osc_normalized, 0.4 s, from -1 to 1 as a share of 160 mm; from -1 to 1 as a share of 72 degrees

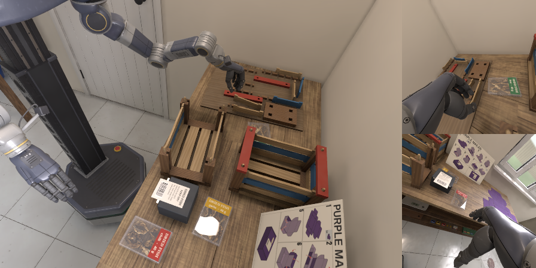R 357 -235 193, 0 0 -100, 100 0 0, 96, tips 15 -12 123, 21 106 124, 4 106 125, -13 107 122, -28 104 102. L 568 449 201, 26 -9 -96, -47 -88 -4, 18, tips 15 -30 125, 21 -63 125, 4 -63 126, -13 -64 122, -28 -65 110. Base. Camera 841 -274 826, -31 54 -78, 82 57 6

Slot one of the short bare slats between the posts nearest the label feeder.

[0.000, 0.000, 0.000, 0.000, 0.000, 0.000, -1.00, 0.000, 0.000, 0.000, 0.000, 0.000, 0.000, 0.000, 0.000, 0.000, 0.000, 0.000, 0.000, 0.000, 0.000, 0.000, 0.243, 0.598, -0.066, -0.004, 0.007, 0.242, 0.62, 0.000, 0.000, 0.000, 0.000, -0.006, 0.000, 0.000, 0.000, 0.000, 0.000, 0.000, 0.000, 0.000, 0.000, 0.000, 0.000, 0.000, 0.000]
